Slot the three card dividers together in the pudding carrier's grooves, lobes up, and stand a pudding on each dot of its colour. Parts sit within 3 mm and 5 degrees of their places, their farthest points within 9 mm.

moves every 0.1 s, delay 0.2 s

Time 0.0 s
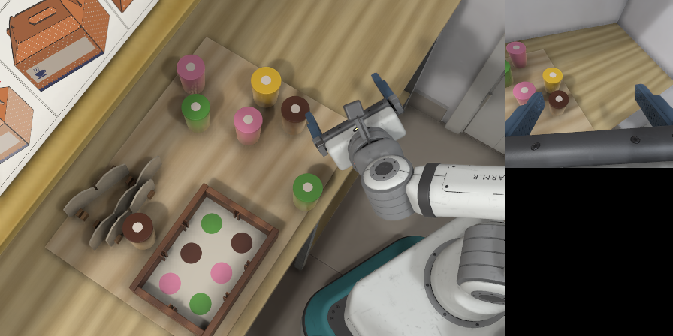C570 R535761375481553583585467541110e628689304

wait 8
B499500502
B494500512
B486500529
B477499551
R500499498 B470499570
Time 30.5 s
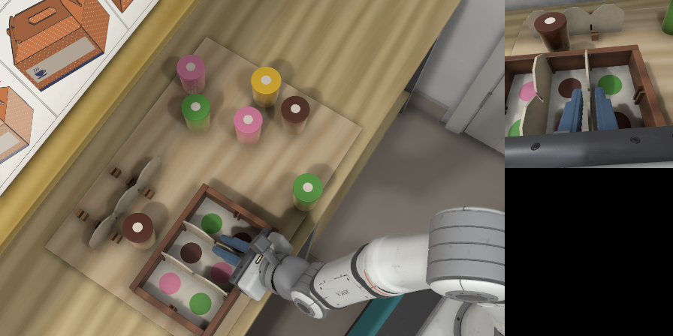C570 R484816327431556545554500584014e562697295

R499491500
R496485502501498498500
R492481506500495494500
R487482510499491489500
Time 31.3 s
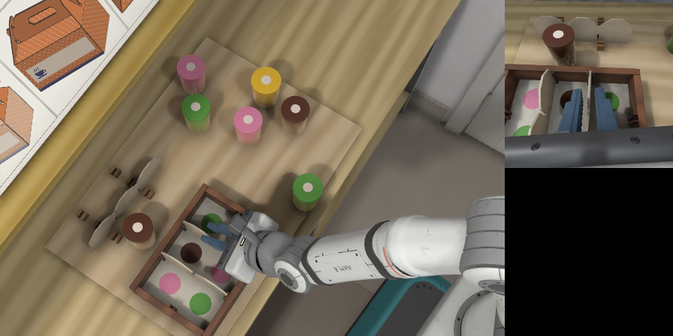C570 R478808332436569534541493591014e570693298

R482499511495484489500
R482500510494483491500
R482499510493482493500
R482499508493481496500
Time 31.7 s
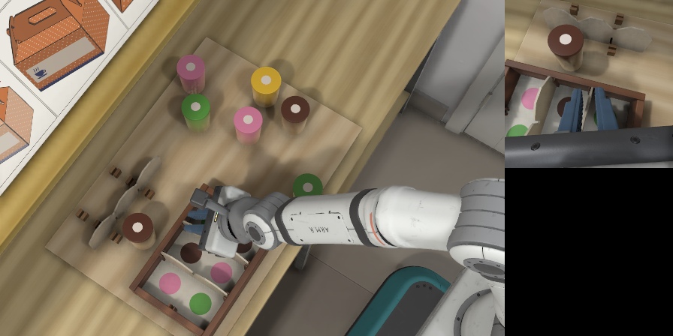C570 R470808336443581515519495598014e567695304

R483499508493481497500
R483500508493481499500
R484500508493481500500
R485500508493481501500
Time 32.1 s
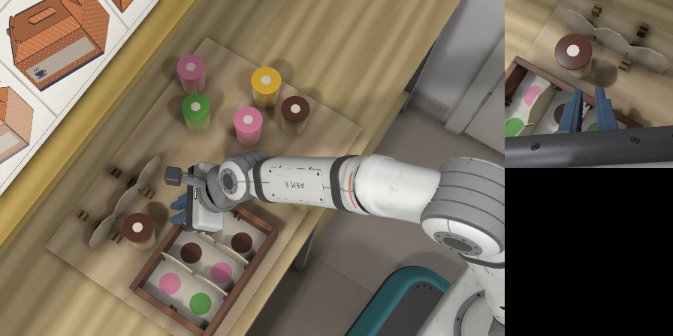C570 R463807340446584492493504600014e561700312

R485500507493482503500
R485500507493482505500
R486500506494482506500
R487499507494482506500
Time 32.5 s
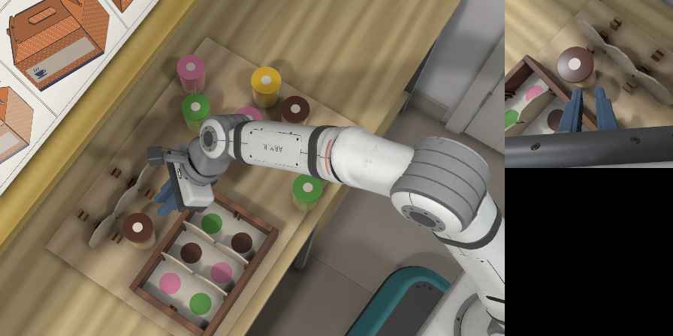C570 R457808343448580471467513594014e555708321

R487499507494482507500
R487500507494483509500
R488500506495483510500
R489499506495484511500
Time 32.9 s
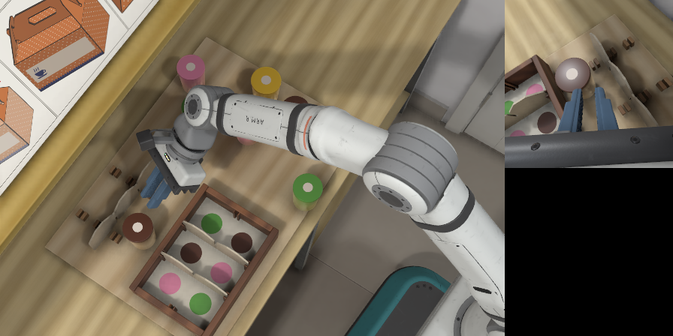C570 R452807346450572451444516581014e548717329

R488498506496484511500
R486499508497485512500
R484499509498485513500
R485500511498489512500
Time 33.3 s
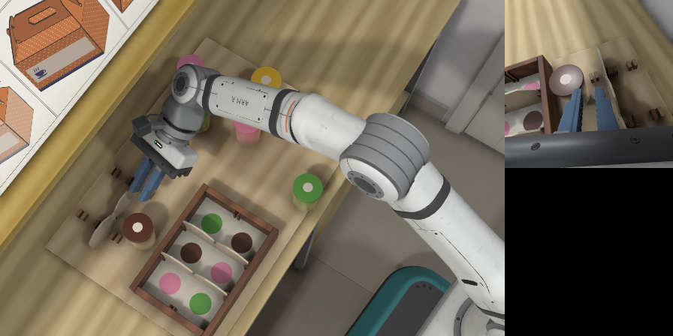C570 R447807348453561437425510565014e543728337

R487501510500493508500
R491500506501497505500
hold
hold
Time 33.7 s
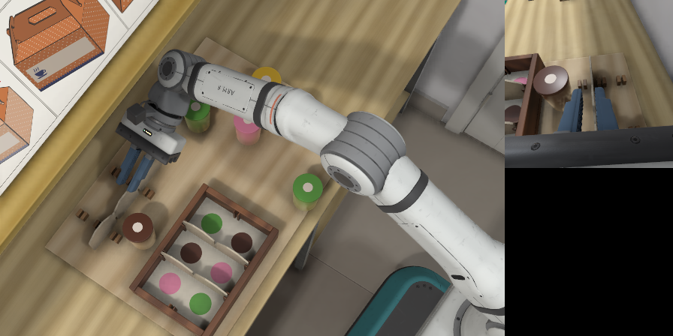C570 R442807352453555431417500556014e539738341

hold
hold
hold
hold
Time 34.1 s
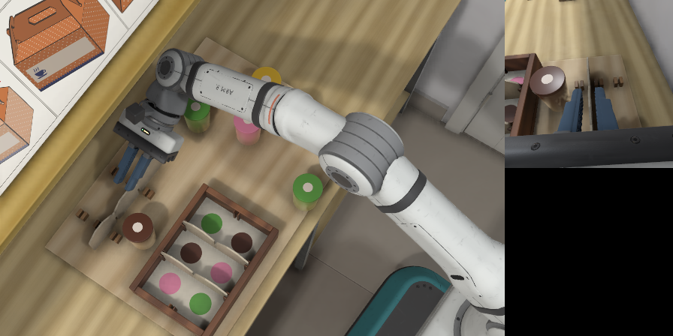C570 R442807352453555431417500556014e538738341

hold
hold
hold
R498502497
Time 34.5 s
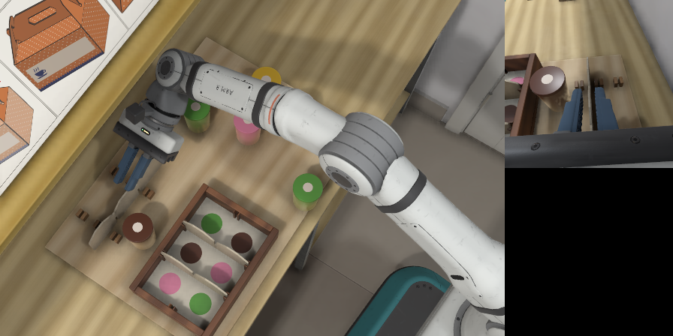C570 R442807352453555431417500556014e538738341

R496505493
R493510489500500499500
R493514488
R495516492
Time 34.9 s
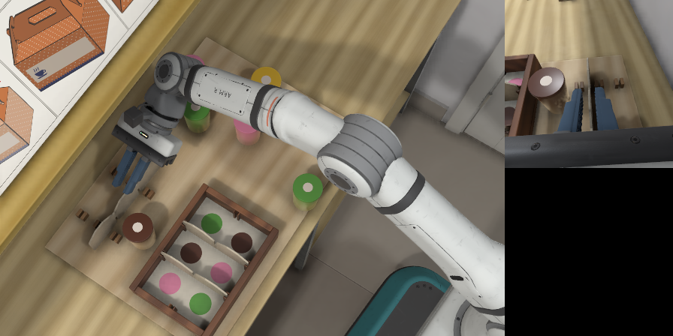C570 R440809350453555431417500556014e537739340

R499517496
R500515499
R500512500500500500486
R500507500
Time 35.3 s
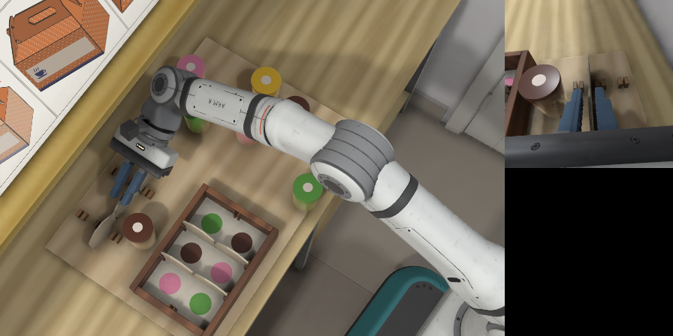C570 R439816347453555431417501556014e535742340

R500504500
hold
R500501500
hold
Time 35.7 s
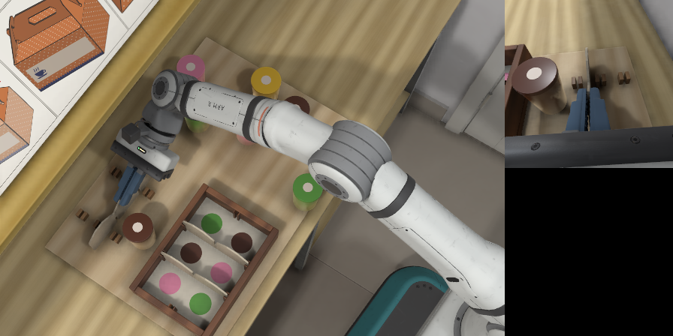C570 R439818347453555431417500556002e535743340

hold
hold
hold
hold
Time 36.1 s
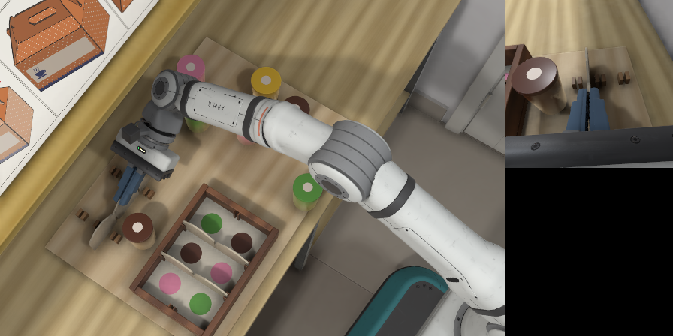C570 R439818347453555431417501556002e535743340

R500497500
R500493500
R500488500
R501484500
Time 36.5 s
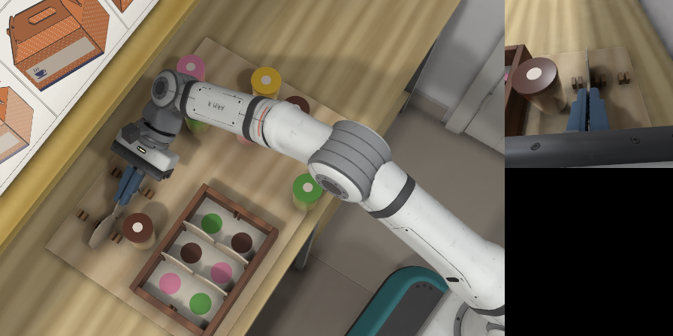C570 R439817347453555431417501556002e535743340

R501478500
R502471499
R506461495
R514454489
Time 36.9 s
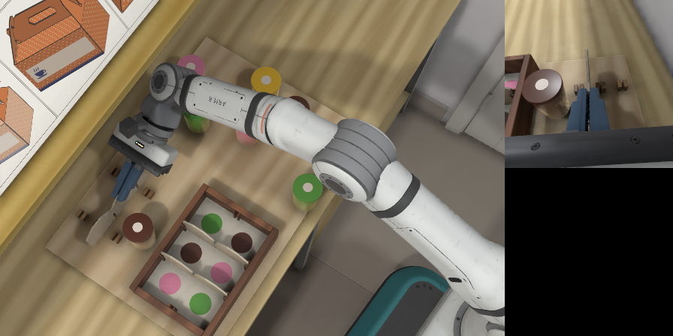C570 R439809347453555431417501556002e537739339

R526457481
R535466474500499500500
R542478469
R545488467
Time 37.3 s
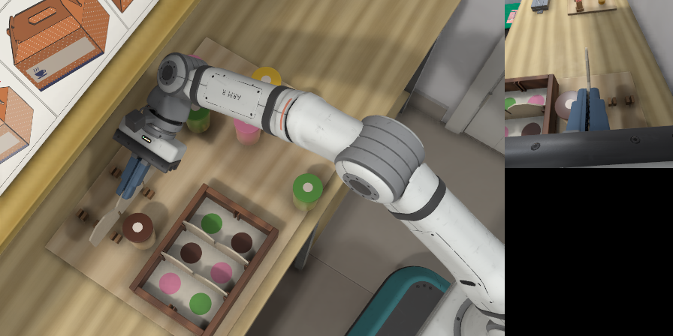C570 R448792341453555431417500556002e546722333

R546500466500499500500
R545510467
R541520470
R535523475500499500500
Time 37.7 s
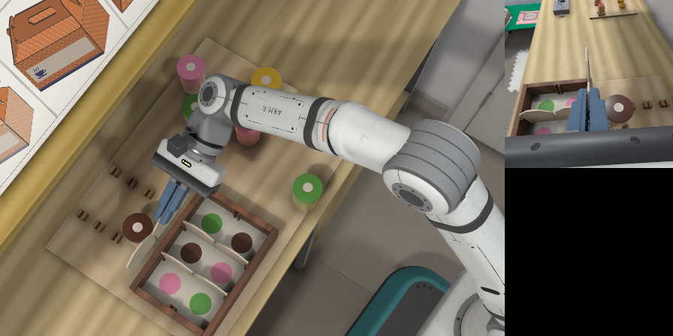C570 R466791327453555431417500556002e558707324

R525520482
R516513489
R507506495
R502502498
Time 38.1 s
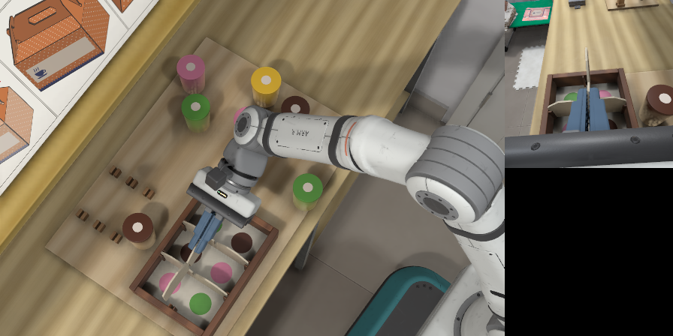C570 R477799320454555430417500555002e561704321

hold
R500500500
hold
hold
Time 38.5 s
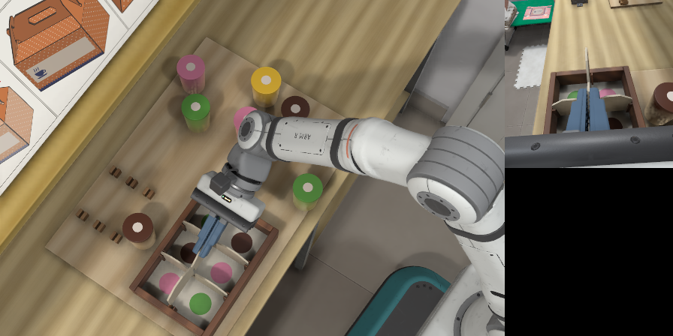C570 R477799319454555430416500555002e561704321

hold
hold
hold
R500502500
